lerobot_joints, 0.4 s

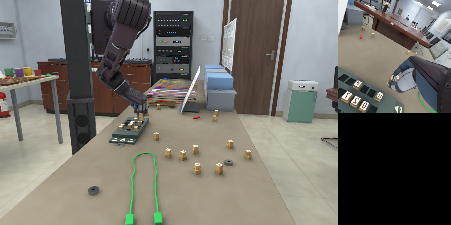R joints 4 92 -114 139 116 75 -23, 115 -297 95, 16 21 -96, 88 -46 5, 3, tips 13 29 104, 13 51 105, 6 37 57, -8 35 51, -18 33 46. Torso joints 751. Base. Camera -68 -1168 359, 31 91 -28, 95 -32 1
{"j1.pos": 4.4, "j2.pos": 92.0, "j3.pos": -113.7, "j4.pos": 139.5, "j5.pos": 116.1, "j6.pos": 75.5, "j7.pos": -23.0, "grip.pos": 4, "thumb_x.pos": 13.1, "thumb_y.pos": 28.6, "thumb_z.pos": 104.1, "index_x.pos": 13.3, "index_y.pos": 51.4, "index_z.pos": 104.9, "middle_x.pos": 5.5, "middle_y.pos": 37.1, "middle_z.pos": 57.0, "ring_x.pos": -7.9, "ring_y.pos": 34.7, "ring_z.pos": 50.7, "little_x.pos": -17.8, "little_y.pos": 33.3, "little_z.pos": 46.2, "t1.pos": 751.2, "forward.pos": 0.0, "left.pos": 0.0, "turn_left.pos": 0.0}

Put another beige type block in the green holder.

{"j1.pos": -21.0, "j2.pos": 84.5, "j3.pos": -97.0, "j4.pos": 136.3, "j5.pos": 110.3, "j6.pos": 81.6, "j7.pos": -23.0, "grip.pos": 0, "thumb_x.pos": 13.7, "thumb_y.pos": 33.9, "thumb_z.pos": 102.6, "index_x.pos": 14.0, "index_y.pos": 46.0, "index_z.pos": 103.3, "middle_x.pos": 5.4, "middle_y.pos": 37.1, "middle_z.pos": 56.9, "ring_x.pos": -8.0, "ring_y.pos": 34.8, "ring_z.pos": 50.5, "little_x.pos": -17.6, "little_y.pos": 33.3, "little_z.pos": 46.2, "t1.pos": 750.6, "forward.pos": -0.1, "left.pos": -0.2, "turn_left.pos": 0.0}
